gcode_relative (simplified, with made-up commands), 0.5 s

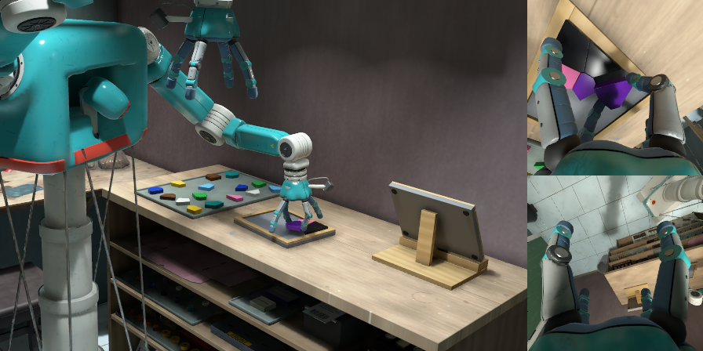R 522 -294 504, 0 0 -100, 0 100 0, 126, tips 0 -73 123, 72 0 123, 0 72 123, -72 0 123. L 482 353 45, 7 3 -100, 84 -53 5, 45, tips 0 29 124, 83 0 118, 0 -30 124, -83 0 117. Base. Camera 984 -1274 676, -33 90 -28, 93 36 5

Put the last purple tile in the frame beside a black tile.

T2 G91 G1 X4.3 Y4.7 Z-12.1 A0.0 B0.0 C0.0 S30.0
